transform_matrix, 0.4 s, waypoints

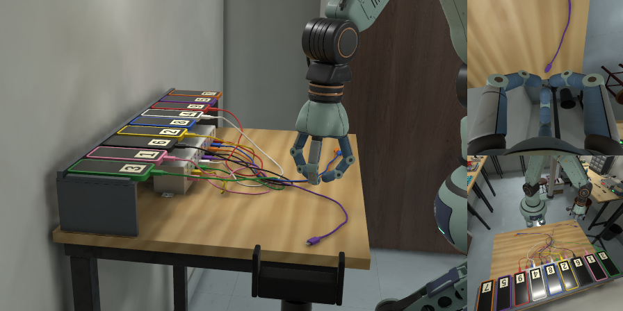R 324 308 108, 4 4 -100, -76 65 0, 15, tips 0 -15 133, 14 8 133, -13 8 133. Base. Camera 321 1302 474, 15 -94 -31, -99 -16 1
matrix: -0.647 -0.762 0.037 0.324 -0.761 0.648 0.037 0.308 -0.053 -0.004 -0.999 0.108; gripper: 0.015; thumb: 0.000 -0.015 0.133; index: 0.014 0.008 0.133; middle: -0.013 0.008 0.133
base: 0.000 0.000 0.000

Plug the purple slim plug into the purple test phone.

matrix: -0.633 -0.773 0.036 0.314 -0.772 0.634 0.038 0.327 -0.053 -0.004 -0.999 0.084; index: 0.015 0.008 0.133; middle: -0.014 0.007 0.133
